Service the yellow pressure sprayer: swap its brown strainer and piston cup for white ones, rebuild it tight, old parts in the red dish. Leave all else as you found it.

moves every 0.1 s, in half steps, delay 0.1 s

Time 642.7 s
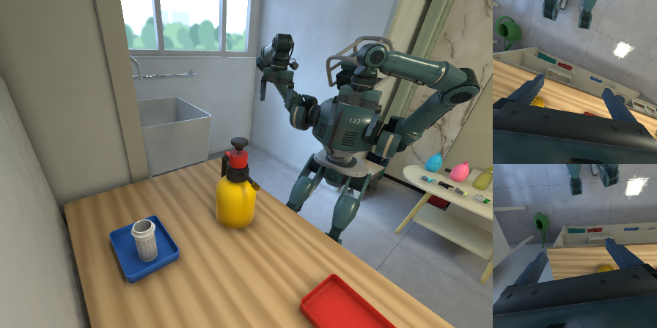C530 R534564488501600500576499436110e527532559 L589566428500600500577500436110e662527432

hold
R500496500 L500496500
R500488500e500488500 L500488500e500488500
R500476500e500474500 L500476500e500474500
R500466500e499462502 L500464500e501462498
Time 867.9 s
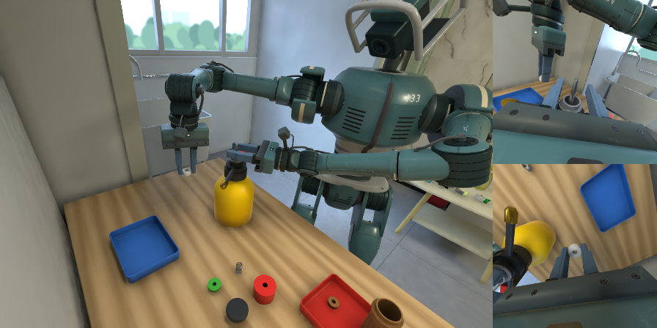C530 R469586386500600499405499467023e474539459 L495577399403500524524500597043e608550350

R573434542501536498500
R576432541501534498500
R576430541501534498500
R576432541501536498500
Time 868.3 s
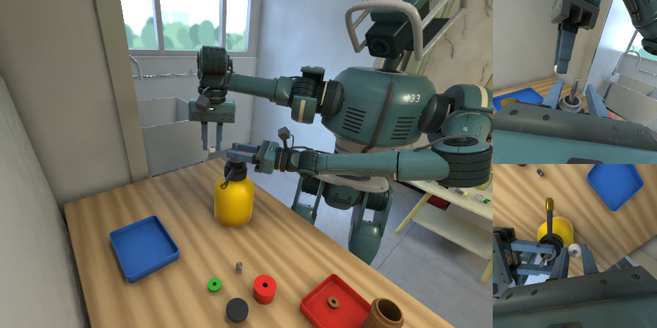C530 R485572394499600499400499493023e475541465 L495577398403500524524500597043e608550350

R574440540501536498500
R563478534502534497500
R548516525502532497500
R527522513501520498500
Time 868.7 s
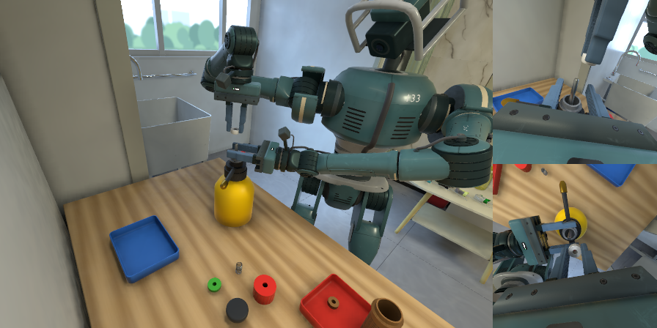C530 R499564402500600500402500518023e475540466 L495577398403500524524500597043e608550350

R509510505
hold
R500500500501500498500
hold
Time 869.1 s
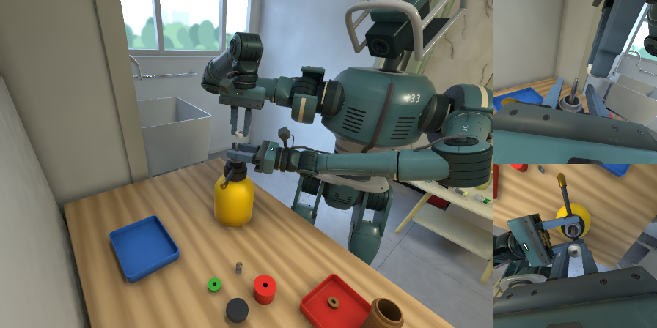C530 R501566403500600500403500524023e476542467 L495577398403500524524500597043e608550350

hold
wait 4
R497506489 L498500499
R493512480
R492514474
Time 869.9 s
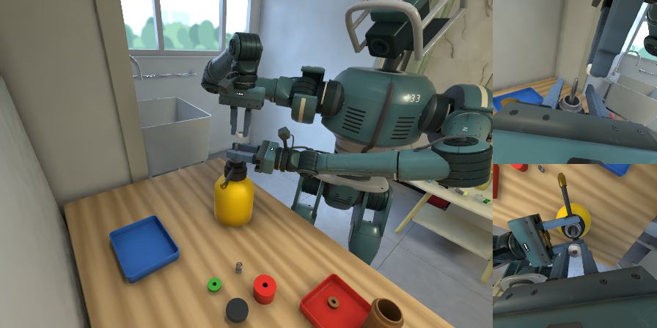C530 R501566403500600500403500524023e475541466 L495577398403500524524500597043e608550350

R492512477
R496508486
R499506495
R500508500
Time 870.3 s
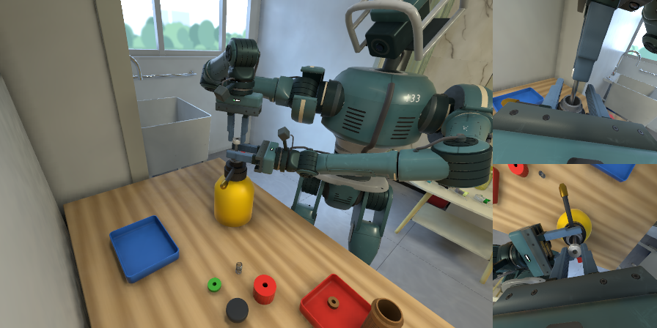C530 R499569398500600500403500524023e475540464 L494577398403500524524500597043e608550350

R500512500
R500514500
R500514500
hold
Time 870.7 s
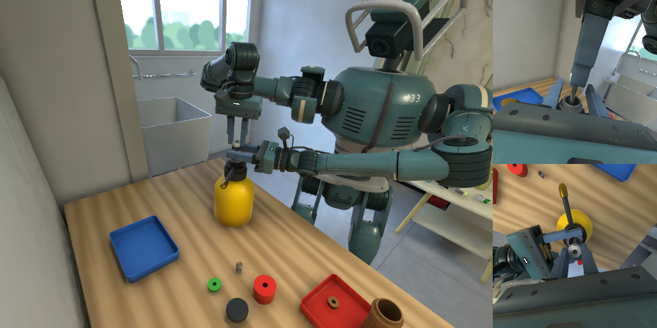C530 R499571398500600500403500524023e475540464 L494577398403500524524500597043e608550350

hold
hold
R502512501
R501524503
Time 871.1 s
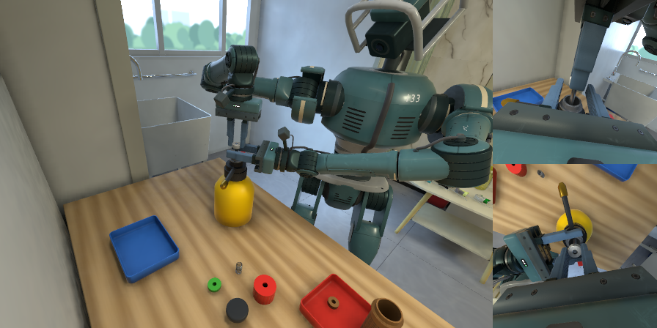C530 R499572398500600500403500524023e475541465 L494577398403500524524500597043e608550350

R501530503
R502528501
R502524501
R502516501
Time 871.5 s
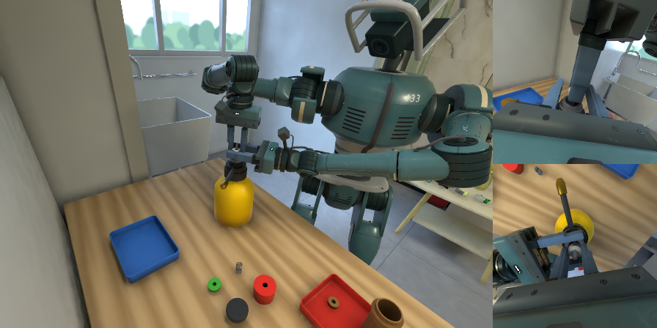C530 R499578398500600500403500524023e475543466 L494577398403500524524500597043e608550350

R500508500
hold
R500500500
L500500500500500500494
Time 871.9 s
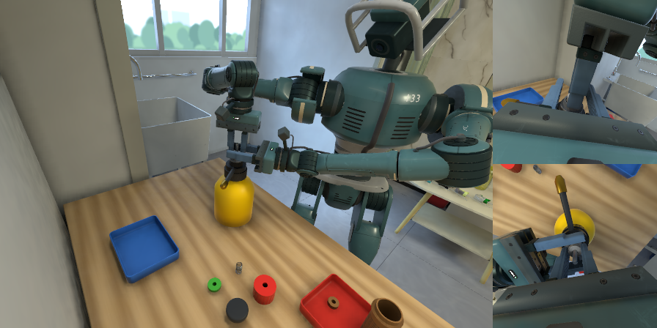C530 R500580398500600500403500524023e476543467 L494577398403500524524500597043e608550350

hold
L500500500500500500494
hold
L500500500500500500494
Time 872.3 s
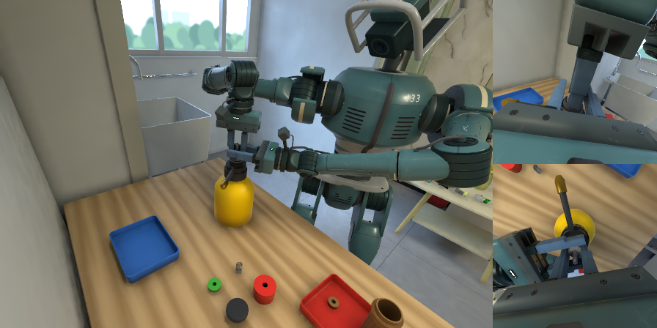C530 R500580399500600500403500524023e476543467 L494577398403500524524500597031e608550350

hold
L499500497500500500494
hold
L499500497500500500494
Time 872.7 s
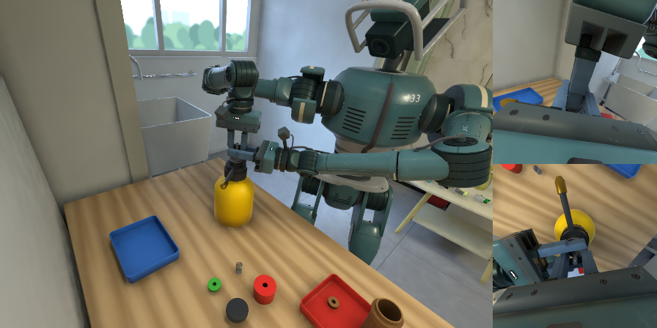C530 R500580398500600500403500524023e476543467 L495577399403500524524500597023e608550350

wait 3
R502500501500500500510
R502500501500500500509
hold
hold
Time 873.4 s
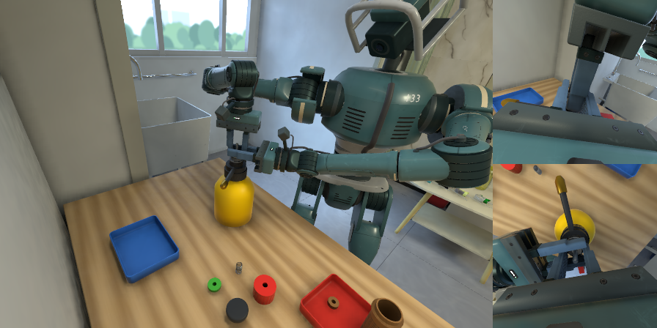C530 R500580398500600500403500525032e476543467 L494577398403500524524500597023e608550350

hold
hold
R500456500
R500416496
R503418471e494450458
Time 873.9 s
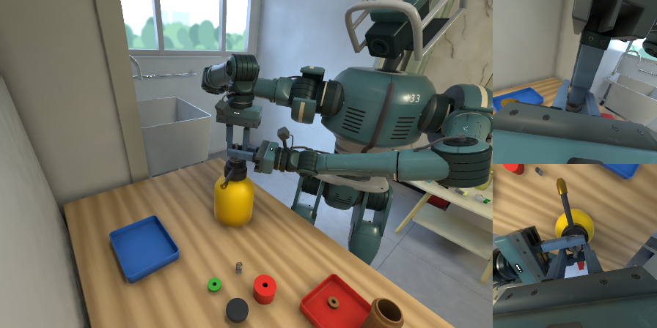C530 R500574398500600500403500525032e475542466 L494577398403500524524500597023e608550350

R506450446e495438444
R509496424 L500506500
R511538412 L500512500
R511556409
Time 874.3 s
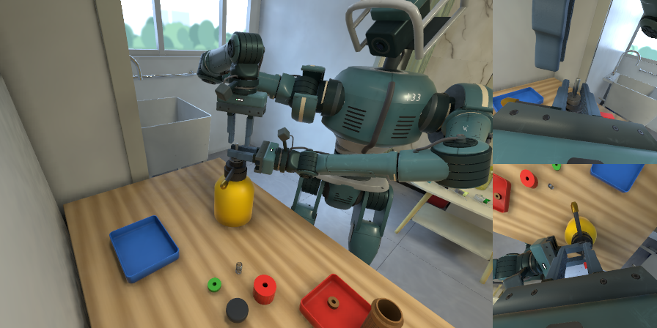C530 R501567386500600500403500525032e474531455 L495578398403500524524500597023e608551350

R511558409
R511558409
R511562409498498499500
R510568414
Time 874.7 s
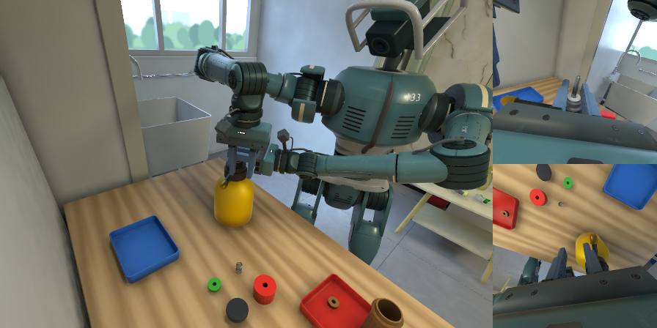C530 R503579367500600501403500525032e475526438 L494578398403500524524500597023e608552350

R509572420e519504419
R509582429e520512426
R508590442e517522438
R505600464 L500502500
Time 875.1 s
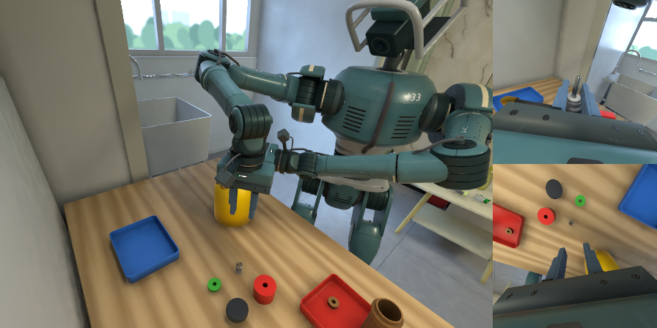C530 R505595350500600501403500524032e479527421 L494578398403500524524500597023e608552350

R501606482
R501610494
R501602498
R502564501
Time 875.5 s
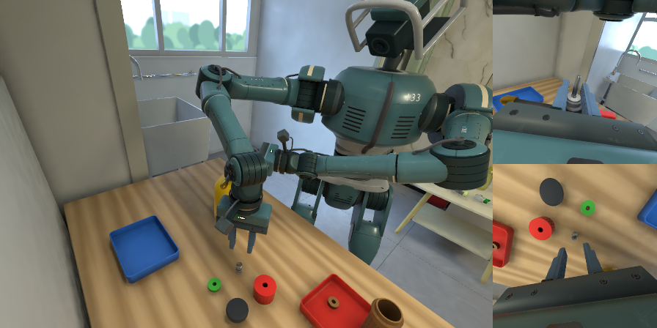C530 R505617346500600500403500524032e481535412 L494578398403500524524500597023e608552350

hold
R500500500
hold
hold
hold
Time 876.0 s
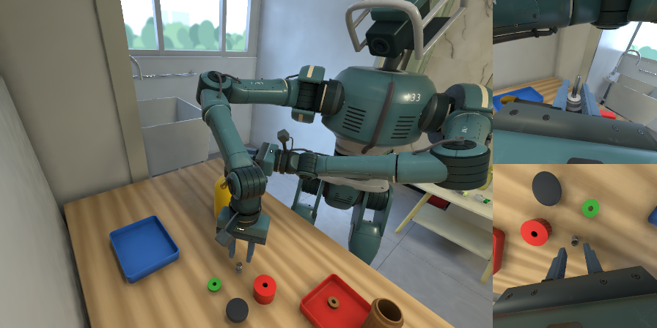C530 R505622346500600500403500524032e481539411 L494578398403500524524500597023e608552350

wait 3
R499524497
R497544494
R498544496
R499528497
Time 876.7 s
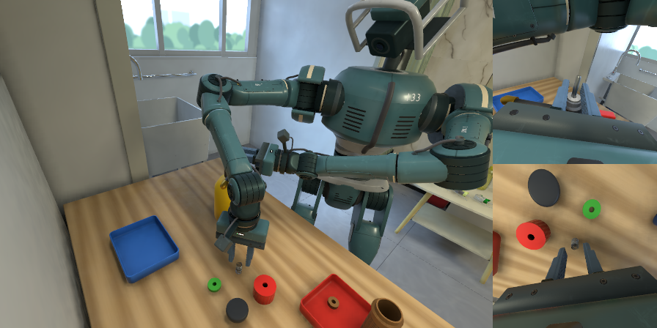C530 R505627346500600500403500524032e482541410 L494578398403500524524500597023e608552350

R500514500e504500493
hold
hold
R500498500500500500496
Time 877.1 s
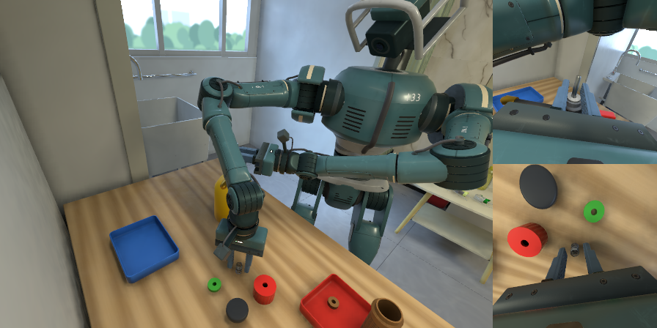C530 R505631345500600500403500524032e483542408 L494578398403500524524500597023e608552350

hold
R500500500500500500496
hold
R500500500500500500496
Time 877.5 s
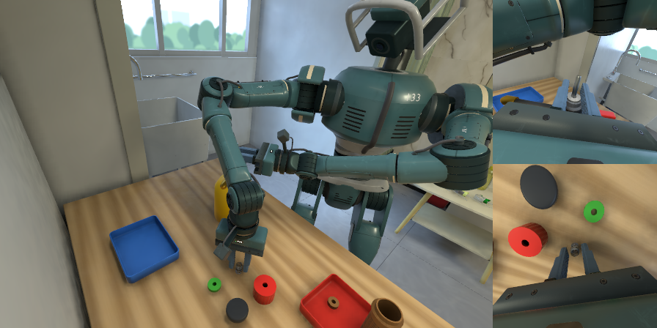C530 R505631345500600500403500524025e483542408 L494578398403500524524500597023e608552350

hold
R500500500500500500496
hold
R500500500500500500496
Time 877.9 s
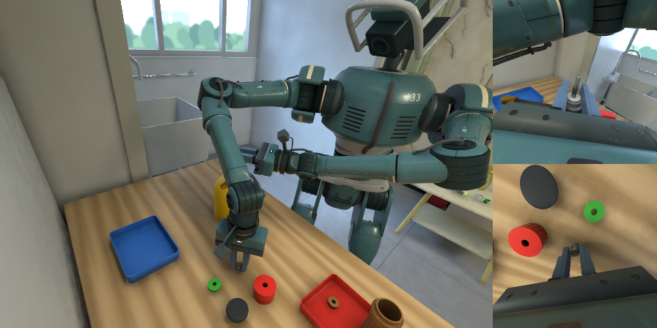C530 R505631345500600500403500524017e483542408 L494578398403500524524500597023e608552350

hold
R500500500500500500496
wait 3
R500454500
R500408500
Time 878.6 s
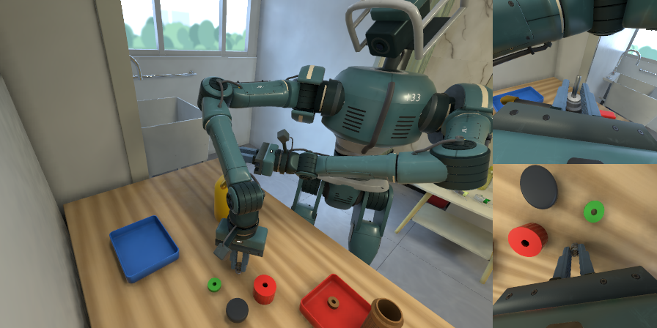C530 R505631345500600500403500524015e483542408 L494578398403500524524500597023e608552350

R501386503
R498390511
R496394523
R496400539e488458549
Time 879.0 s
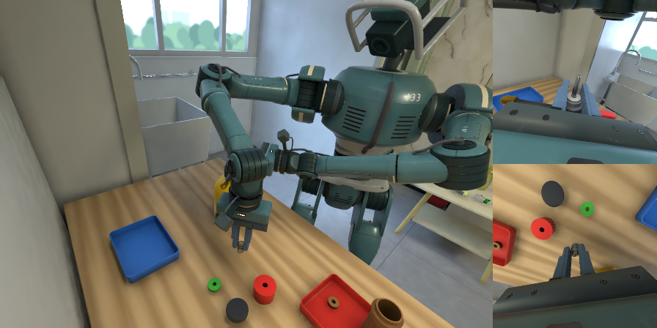C530 R505609346500600499403500524015e480534414 L495578398403500524524500597023e608552350

R494406554
R493414568
R491422576
R490428582
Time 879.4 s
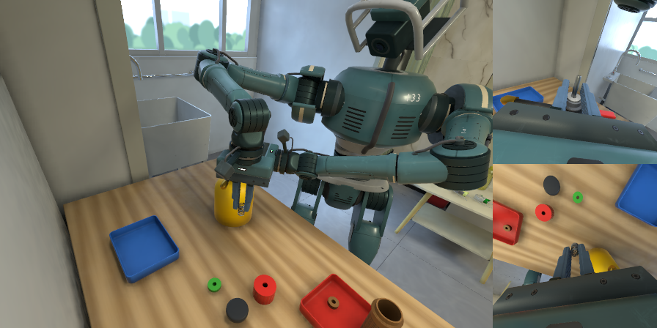C530 R504589357500600499403500524015e477527427 L495578398403500524524500597023e608552350

R492430586
R493432588
R491434587
R491434587502502501500
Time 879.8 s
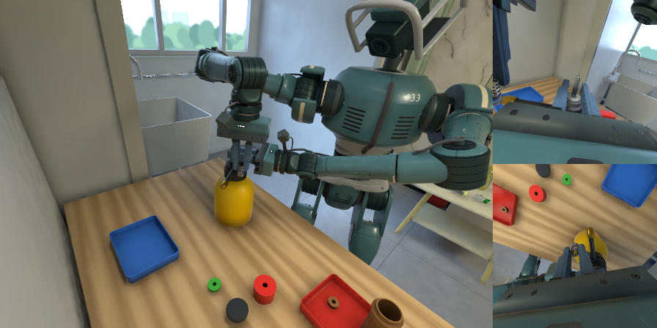C530 R503574375500600499403501524015e475528445 L494578398403500524524500597023e608552350

R491432587
R492440586
R492478574
R495518557
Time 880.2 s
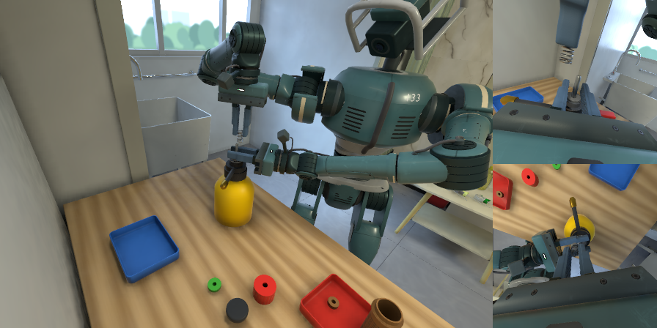C530 R501560394500600499403500524015e475533458 L495578398403500524524500597023e608552350

R496524530
hold
hold
hold
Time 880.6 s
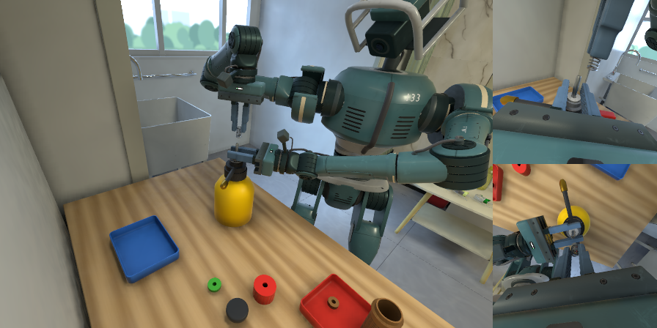C530 R500562402500600500403500524015e475539465 L494578398403500524524500597023e608552350

hold
hold
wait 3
R496508486
R493516475
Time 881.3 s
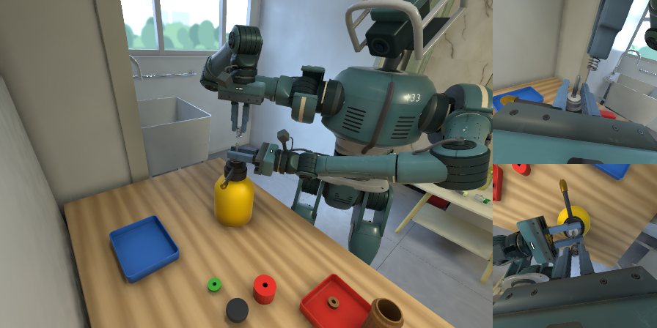C530 R500563401500600500403500524015e475539465 L494578398403500524524500597023e608552350

R496514479
R500510493
R500510500
R499514502
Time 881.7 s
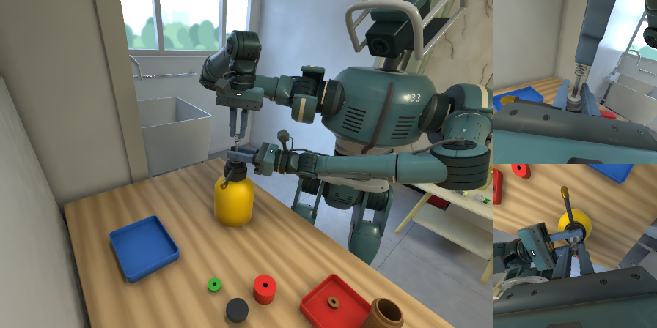C530 R499565398500600500403500524015e475538463 L494578398403500524524500597023e608552350

R500512500
hold
hold
hold
R500512500
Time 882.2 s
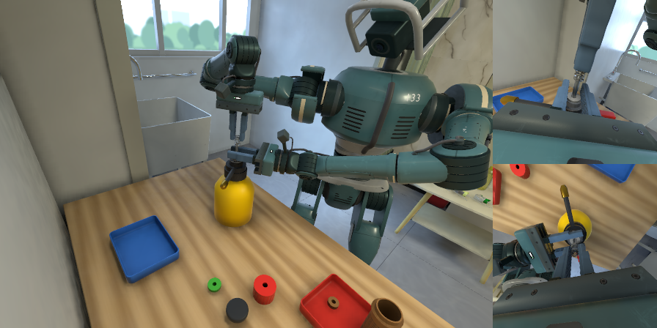C530 R499567398500600500403500524015e475539464 L494578398403500524524500597023e608552350

R500524500
R500528500
R500526500
R500522500
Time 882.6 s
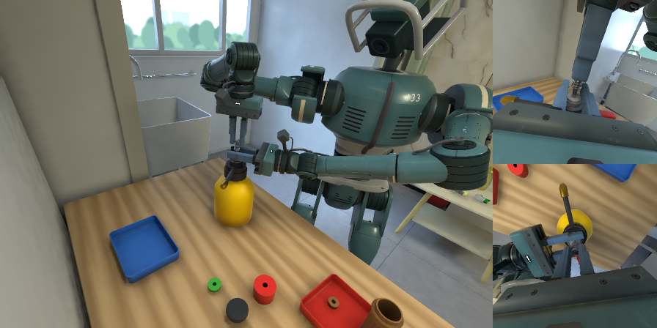C530 R499571398500600500403500524015e475540465 L494578398403500524524500597023e608552350

R500516500
hold
hold
R500500500
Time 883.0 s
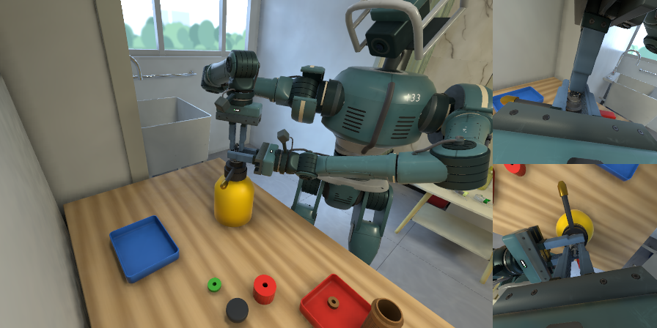C530 R499575398500600500403500524015e475541466 L494578398403500524524500597023e608552350

hold
R500500500500500500510
R500500500500500500507
hold
hold
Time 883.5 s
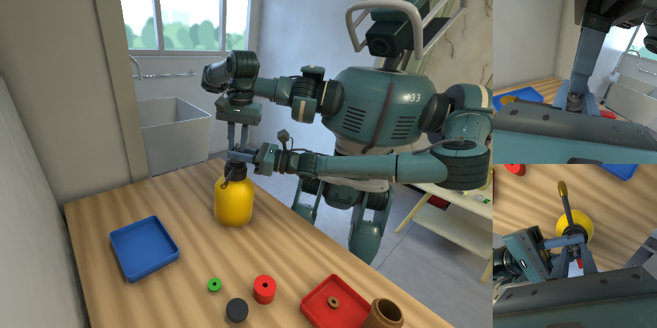C530 R499575398500600500403500524022e475541466 L494578398403500524524500597023e608552350

R500498500
R500484500
R500470500
R500476500
hold
